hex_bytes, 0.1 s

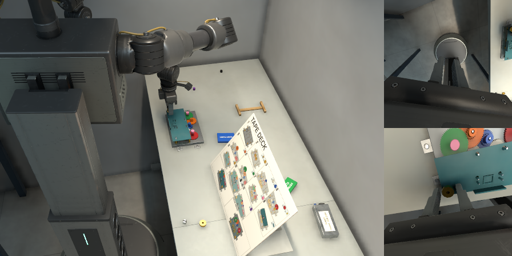R -87 1174 1253, 0 100 0, 22 0 -97, 33. L -399 917 1244, 0 100 0, 95 0 -32, 19. Base. Camera 1231, 1 72 70, 100 -1 0

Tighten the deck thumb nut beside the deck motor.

800800800802801681FEC800800800800800800D4B800800800
